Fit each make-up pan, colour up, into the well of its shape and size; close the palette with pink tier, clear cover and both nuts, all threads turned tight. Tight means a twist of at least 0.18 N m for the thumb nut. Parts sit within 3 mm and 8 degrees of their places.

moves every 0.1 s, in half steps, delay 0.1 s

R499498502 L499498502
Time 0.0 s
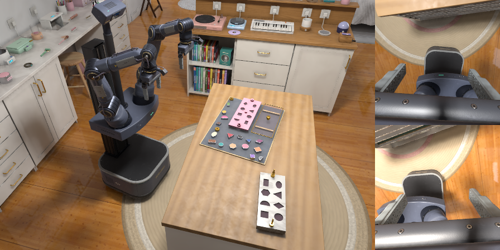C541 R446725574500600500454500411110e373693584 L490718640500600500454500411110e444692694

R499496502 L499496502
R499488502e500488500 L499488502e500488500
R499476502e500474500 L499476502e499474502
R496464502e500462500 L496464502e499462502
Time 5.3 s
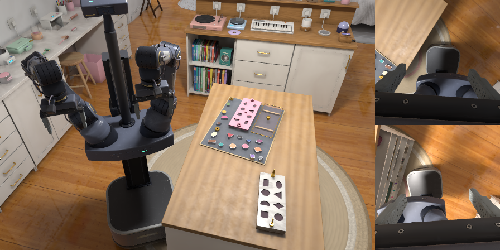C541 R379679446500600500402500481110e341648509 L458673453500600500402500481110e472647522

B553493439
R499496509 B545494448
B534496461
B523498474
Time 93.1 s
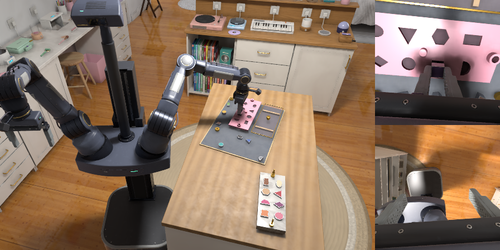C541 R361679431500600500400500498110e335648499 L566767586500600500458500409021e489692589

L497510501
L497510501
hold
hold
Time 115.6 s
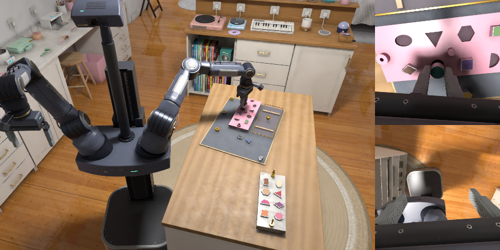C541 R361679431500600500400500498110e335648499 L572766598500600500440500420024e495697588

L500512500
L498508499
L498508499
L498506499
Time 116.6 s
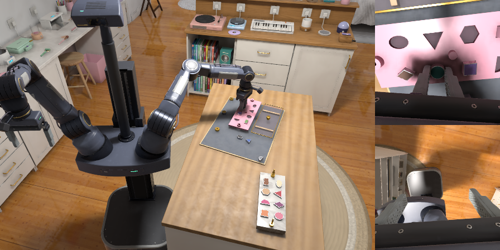C541 R361679431500600500400500498110e335648499 L572769598500600500440500420024e495699589

hold
hold
L500496500
L500480500
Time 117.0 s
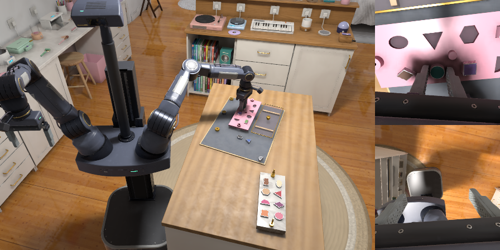C541 R361679431500600500400500498110e335648499 L572769598500600500440500420030e495698589

L494464499500500500504
L467458496500504500500
L436464493500506500500e435468514
L415478489500508500500
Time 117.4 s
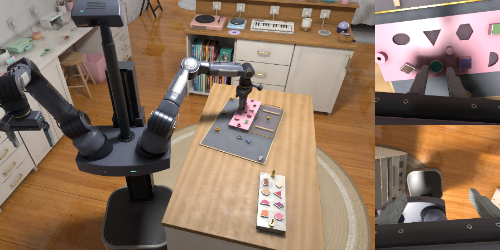C541 R362679431500600500400500498110e335648499 L568763598500600500439500421034e488693589

L407494487500508500500
L411508487500508500500
L426520490497508501500
L452526494497506501500
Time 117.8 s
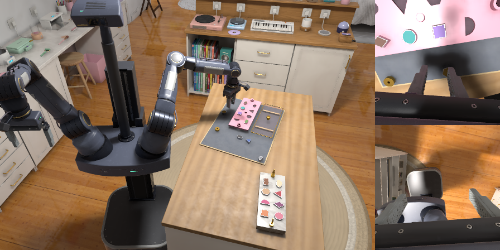C541 R361679431500600500400500498110e335648499 L549762595500600501435501424034e471688591

L473524498
L489514498
hold
hold
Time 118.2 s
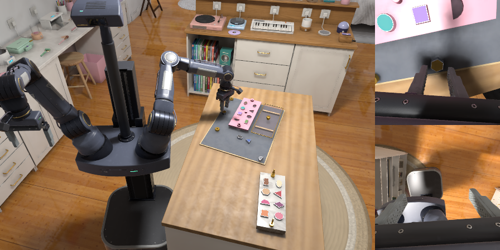C541 R361679431500600500400500498110e335648499 L544766594500600500433500426034e468689592

hold
L500516500
L501532498
L501532498
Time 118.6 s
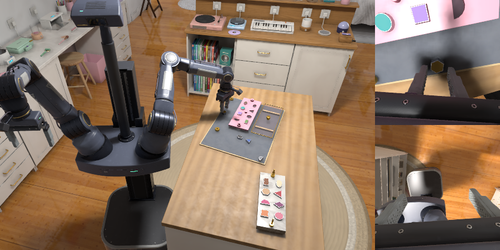C541 R361679431500600500400500498110e335648499 L544770594500600500433500426034e469690593

L500522500
L500512500
hold
hold
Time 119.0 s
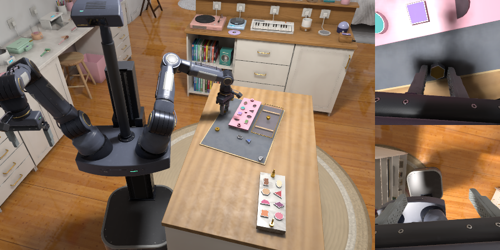C541 R361679431500600500400500498110e335648499 L545773594500600500433500426034e470692593

L498498499500500500465
hold
hold
hold
hold
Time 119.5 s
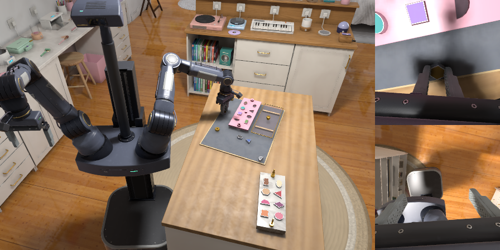C541 R361679431500600500400500498110e335648499 L545773594500600500433500426024e470692593

hold
L500496500
L500478500
L504456498500502500500
L525446487502506501500e516484489
L551448475500512500500
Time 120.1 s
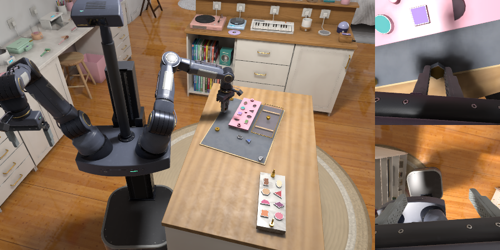C541 R361679431500600500400500498110e335648499 L547766593500600500432500427024e471689592

L572462467500516500500
L582474464500516500500
L584488460500514500500
L583496462501514498500
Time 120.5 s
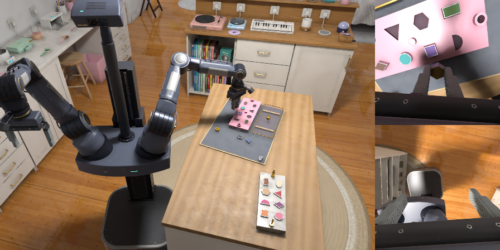C541 R361679431500600500400500498110e335648499 L563760586499600499424499435024e486690589

L579504464501514498500
L566512470501512498500
L547518477501510498500
L525520487501506498500
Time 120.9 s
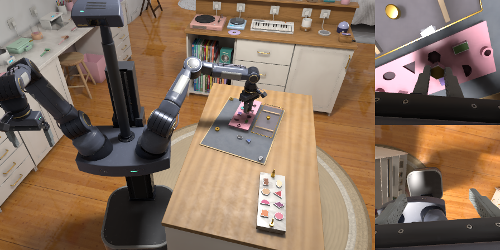C541 R362679431500600500400500498110e335648499 L578763580500600500418500443024e500695585

L508512495
hold
hold
hold
hold
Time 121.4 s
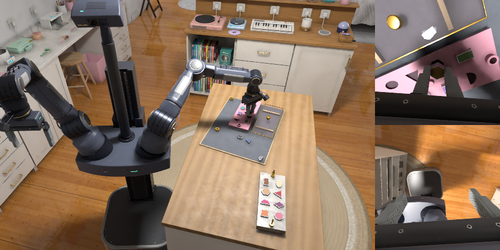C541 R361679431500600500400500498110e335648499 L579764579500600500418500443024e501696584

L498510499
L498520499
L499520502
L499512502
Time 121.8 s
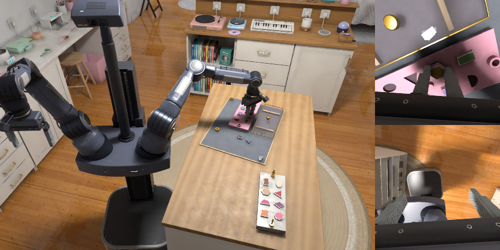C541 R361679431500600500400500498110e335648499 L579768579500600500418500443024e501697585

L498510499
L498508499
L498504499
hold
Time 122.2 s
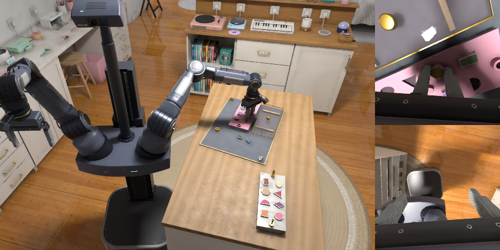C541 R361679431500600500400500498110e335648499 L579769579500600500418500443024e502698585

hold
L498500499500500500510
L498500499500500500506
hold
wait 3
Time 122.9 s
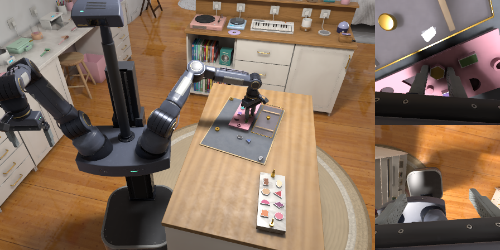C541 R361679431500600500400500498110e335648499 L579769579500600500418500443030e502698585

L497488501
L497470501
L495460481500502500506
L491462443500504500500e498478492
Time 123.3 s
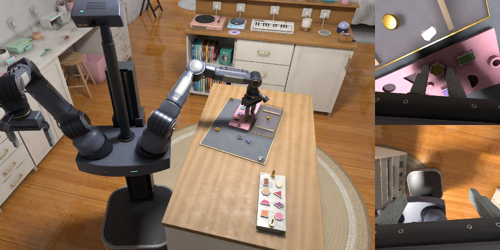C541 R361679431500600500400500498110e335648499 L579765578500600500418500443030e501695584

L483472410500506500500
L480484396500508500500
L479494393499508502500
L481500390499508502500
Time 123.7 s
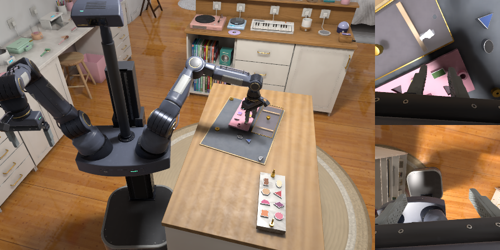C541 R361679431500600500400500498110e335648499 L575761557500600500415500448036e502690581

L482506392500508500500
L481514399500508500500
L483520417498506499500
L490524451498504499500e519514493
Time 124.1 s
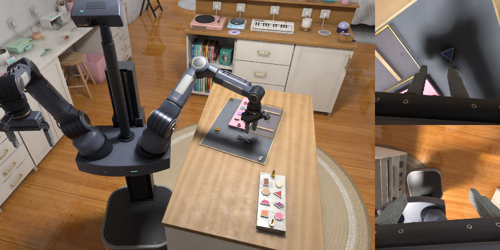C541 R361679431500600500400500498110e335648499 L572764536500600501412500452036e507687576

L495520478
L498508492
hold
hold
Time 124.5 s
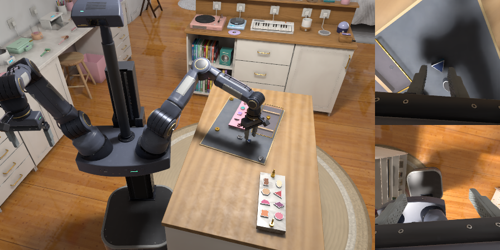C541 R361679431500600500400500498110e335648499 L572766533500600500412500453036e509689575

hold
hold
hold
L498500503
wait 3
L500514500
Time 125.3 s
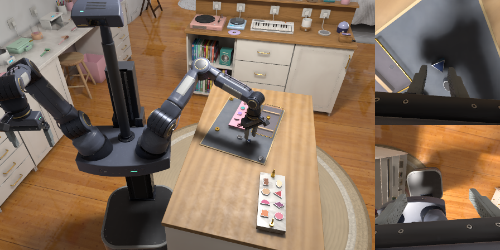C541 R361679431500600500400500498110e335648499 L572767533500600500412500453036e509690576

L500530500
L500532500
L498522499
L498510499
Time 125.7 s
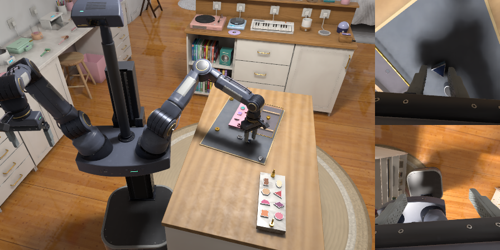C541 R362679431500600500400500498110e335648499 L572772533500600500412500453036e510692576

hold
hold
L497500501500500500464
hold
hold
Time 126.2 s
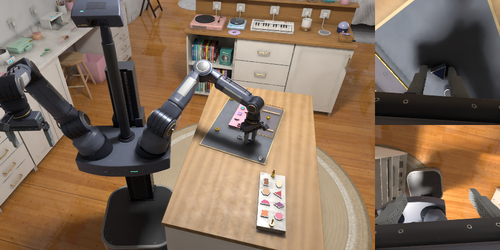C541 R361679431500600500400500498110e335648499 L572773533500600500412500453036e510693576

hold
hold
hold
L500494500
L500476500
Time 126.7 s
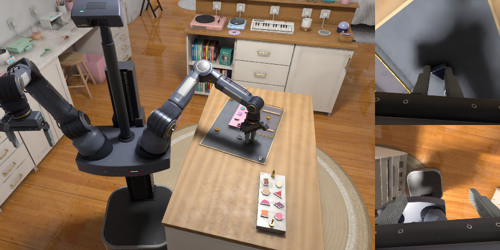C541 R361679431500600500400500498110e335648499 L572773533500600500412500453024e510692576

L499456506
L506448532500498500500
L513452562500496500500
L518466582500496500500
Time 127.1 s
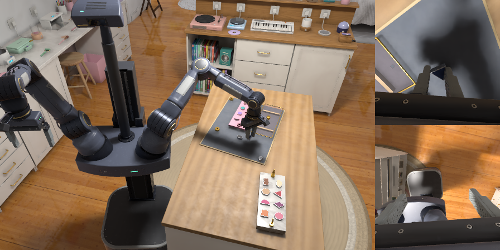C541 R361679431500600500400500498110e335648499 L573765537500600500412500452024e507689577

L520476593500494500500
L523484596500494500500e487518520
L524490595500494500500
L522494594
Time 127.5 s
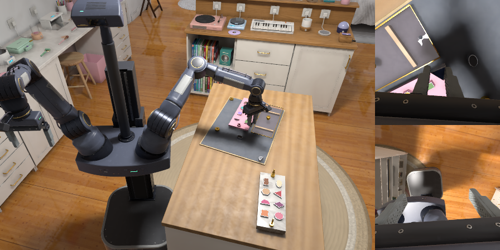C541 R361679431500600500400500498110e335648499 L578760557500600499414500449024e504692581

L521496595503496499500
L521500598503494499500
L522502594500494500500
L522508586500494500500
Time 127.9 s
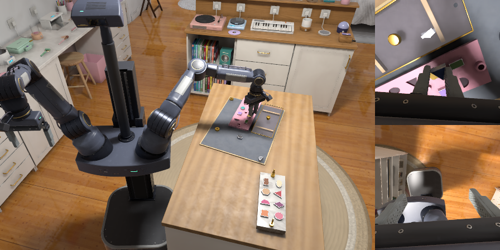C541 R361679431500600500400500498110e335648499 L582760578500600500416500446024e505696582

L518512577501496498500
L511516554
L505516529501498498500
L503510511
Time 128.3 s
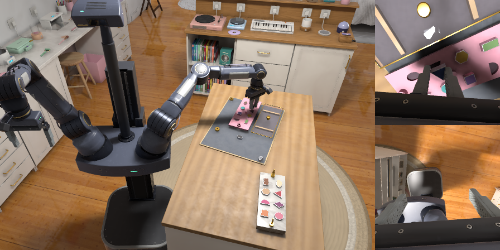C541 R362679431500600500400500498110e335648499 L585763592500600500417500444024e508702582

hold
L498498499
hold
hold
hold
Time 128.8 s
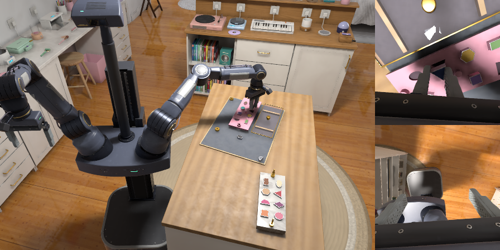C541 R361679431500600500400500498110e335648499 L586764593500600500418500443024e508702582

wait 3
L498510499
L498520499
L498520499
L498512499
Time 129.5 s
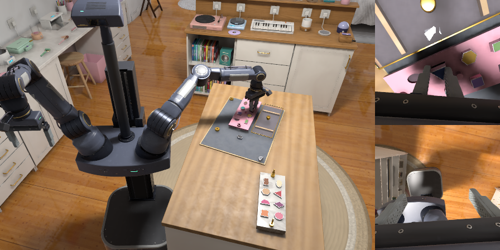C541 R362679431500600500400500498110e335648499 L586767593500600500418500443024e508703583

L498510499
L498508499
L497504501
L497500501
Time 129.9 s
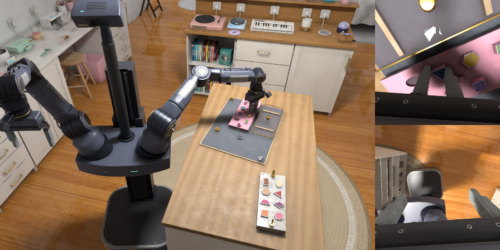C541 R362679431500600500400500498110e335648499 L586769593500600500418500443024e508704583

hold
L498498499
L498498499500500500510
L498498499500500500506
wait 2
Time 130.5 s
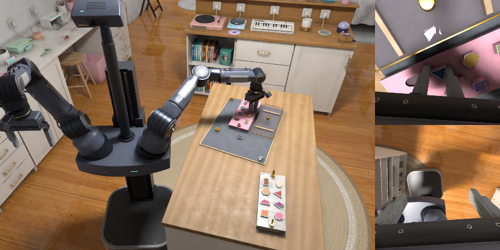C541 R361679431500600500400500498110e335648499 L586769593500600500418500443034e508704583

hold
hold
L498496499
L498480499
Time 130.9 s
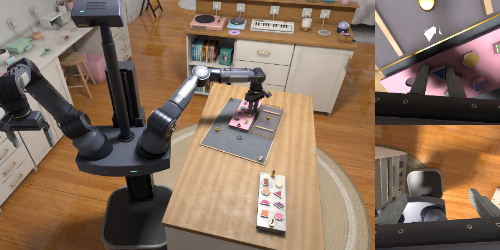C541 R362679431500600500400500498110e335648499 L586769593500600500418500443030e508704583

L499464494500502500500
L496462465500516500500
L493470432500530500496
L491482412500536500500
